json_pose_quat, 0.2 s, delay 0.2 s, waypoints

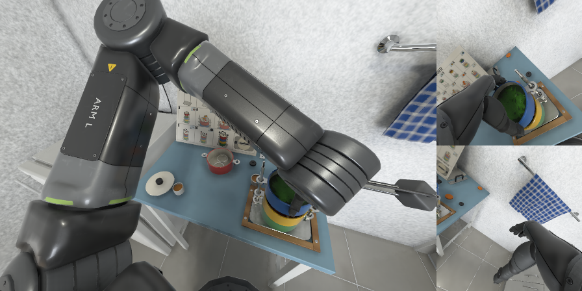R 394 -342 1101, 0 0 -100, 97 26 0, 96, tips 15 -12 123, 21 106 124, 4 106 125, -13 107 122, -28 104 102. L 390 26 948, 0 0 -100, -98 -22 0, 96, tips 15 8 123, 21 -111 120, 4 -112 122, -13 -109 121, -28 -106 101. Base. Head 34 35. Camera 141 47 1283, 59 46 -66, 55 -83 -9
{"right": {"position": [0.394, -0.342, 1.101], "rotation": [0.001, 0.610, 0.793, 0.002], "gripper": 0.096, "thumb": [0.015, -0.012, 0.123], "index": [0.021, 0.106, 0.124], "middle": [0.004, 0.106, 0.125], "ring": [-0.013, 0.107, 0.122], "little": [-0.028, 0.104, 0.102]}, "left": {"position": [0.390, 0.026, 0.948], "rotation": [0.001, -0.781, 0.625, 0.001], "gripper": 0.096, "thumb": [0.015, 0.008, 0.123], "index": [0.021, -0.111, 0.120], "middle": [0.004, -0.112, 0.122], "ring": [-0.013, -0.109, 0.121], "little": [-0.028, -0.106, 0.101]}, "base": [0.000, 0.000, 0.000], "head": [0.595, 0.604]}

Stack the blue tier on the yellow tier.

{"right": {"position": [0.394, -0.341, 1.101], "rotation": [-0.002, 0.612, 0.791, 0.002]}, "left": {"position": [0.389, 0.026, 0.931], "rotation": [-0.001, -0.780, 0.626, -0.002], "gripper": 0.090, "thumb": [0.014, 0.001, 0.124], "index": [0.021, -0.108, 0.121], "middle": [0.004, -0.109, 0.123], "ring": [-0.013, -0.107, 0.122]}, "base": [0.000, 0.001, 0.000]}
